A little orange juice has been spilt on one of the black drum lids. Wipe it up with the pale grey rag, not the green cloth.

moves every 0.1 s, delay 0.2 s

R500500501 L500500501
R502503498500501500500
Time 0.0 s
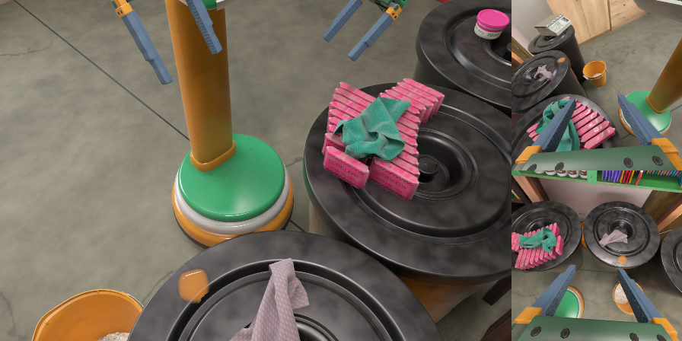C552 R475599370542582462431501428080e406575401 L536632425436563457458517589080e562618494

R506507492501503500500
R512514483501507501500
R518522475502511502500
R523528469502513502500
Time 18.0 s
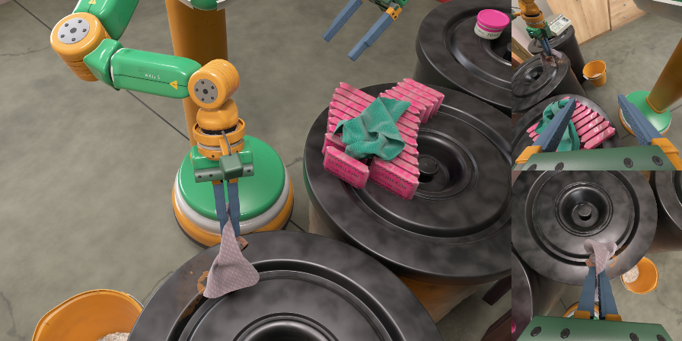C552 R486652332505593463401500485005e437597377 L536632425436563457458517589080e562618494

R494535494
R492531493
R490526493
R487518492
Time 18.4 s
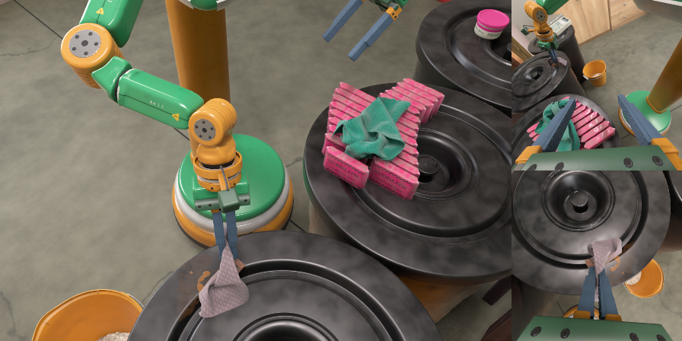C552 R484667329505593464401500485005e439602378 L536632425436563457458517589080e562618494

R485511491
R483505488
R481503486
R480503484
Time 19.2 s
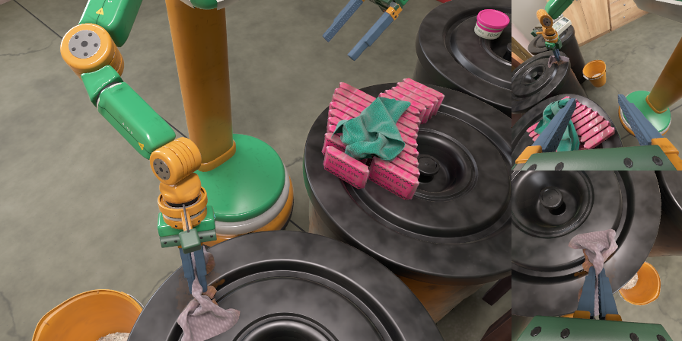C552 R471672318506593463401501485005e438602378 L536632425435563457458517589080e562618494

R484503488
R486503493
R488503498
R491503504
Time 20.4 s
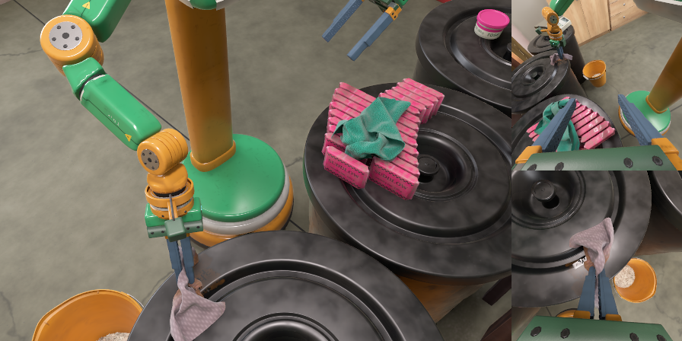C552 R470672325505592462401499486005e431599380 L536632425436563457458517589080e562618494

R522502513
R519502507
R514502502
R507502497
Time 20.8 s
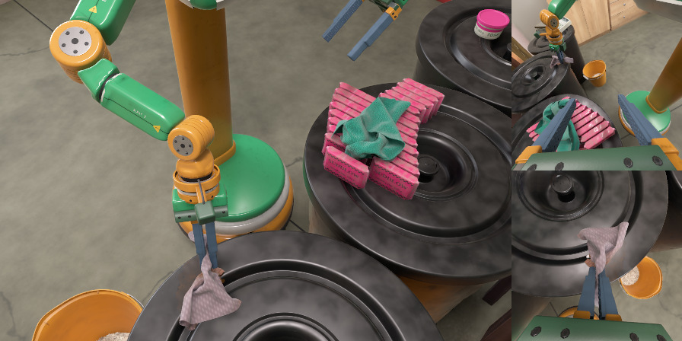C552 R478672330505593462401499486005e435601379 L536632425436563457458517589080e562618494

R501502493
R495502488
R489502484
R484502481
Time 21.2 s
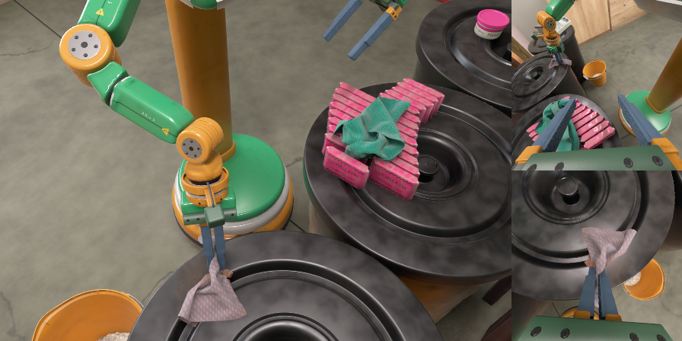C552 R479672327505593463401500485005e437602379 L537632425436563457458517589080e562618494

R480502479
R479502477
R479502475
R480502476498500501500
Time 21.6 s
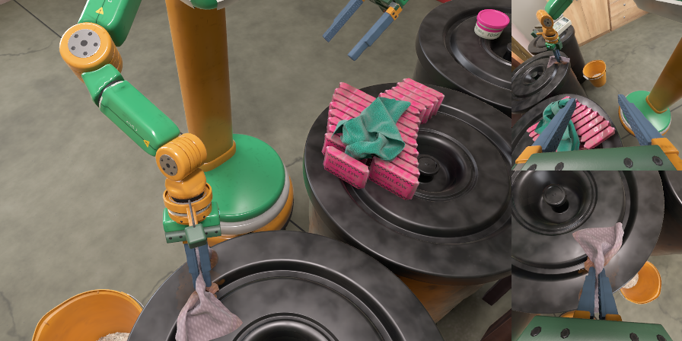C552 R472672319506593463401501485005e438601378 L536632425436563457458517589080e562618494

R480502477
R482502480498501500500
R484502482497501500500
R487502488
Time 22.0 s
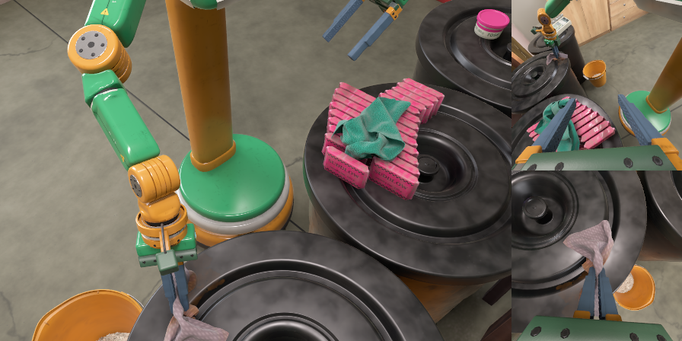C552 R465672310506592462401501486005e442602377 L536632425436563457458517589080e562618494

R490502494498500501500
R493502501
R495502508501500500500
R500503517503500500500
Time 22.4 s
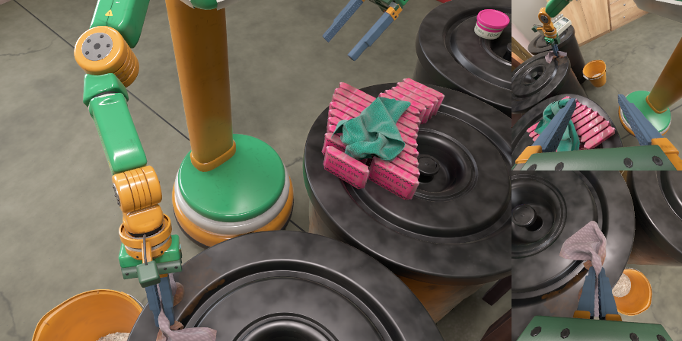C552 R461672306506591459401500486005e442602377 L536632425435563457458517589080e562618494

R505503524503500501500
R511502529503500501500
R517502532503500500500
R523502532
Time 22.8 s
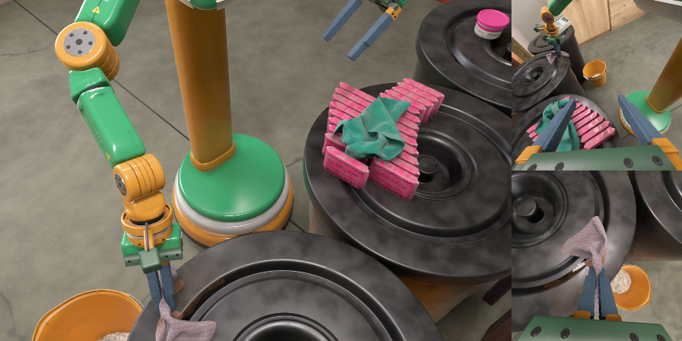C552 R462672314505592461401499486005e434600379 L536632425435563457458517589080e562618494

R528502532
R534502529
R536501525
R533498519
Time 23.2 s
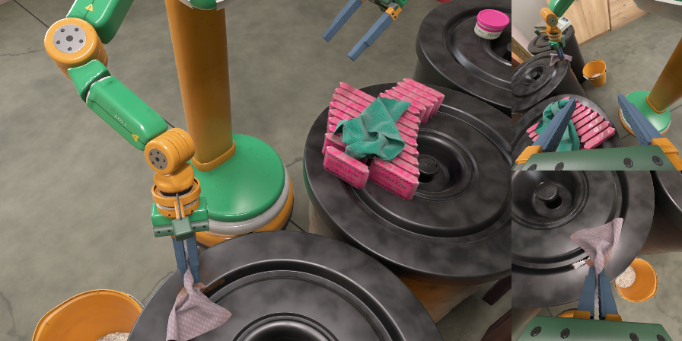C552 R473672326505592462401499486005e433601380 L536632425436563457458517589080e562618494

R530493514
R525483510
R521472507500500499500
R517465504
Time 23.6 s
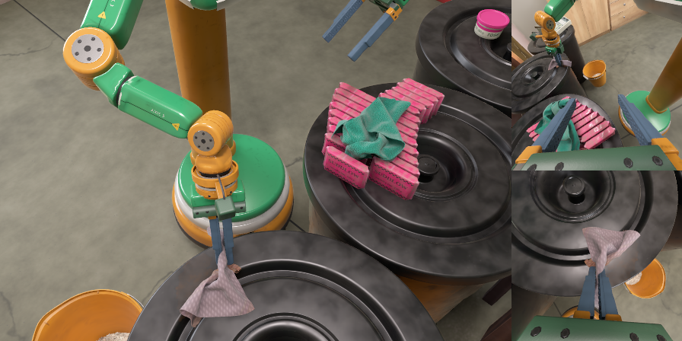C552 R486669332505593463401499486005e439603378 L536632425436563457458517589080e562618494

R515462501
R512463499
R510467499
R507475499
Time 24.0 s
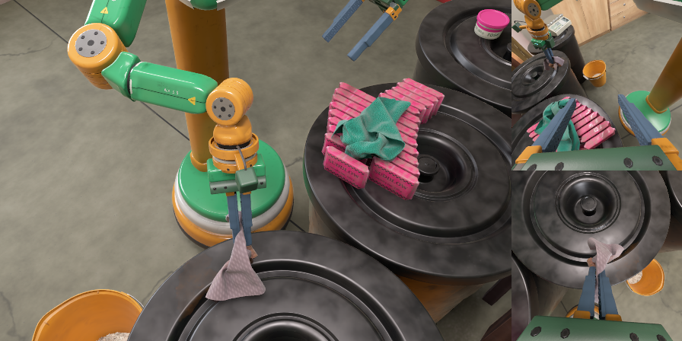C552 R492654333505593463401500486005e442599376 L536632425436563457458517589080e562618494

R504484499
R502492499
hold
hold
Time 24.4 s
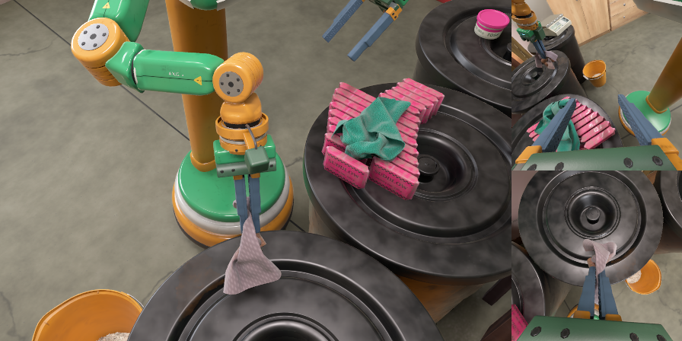C552 R494646332505593463401500486005e445597375 L536632425436563457458517589080e562618494

hold
hold
hold
hold
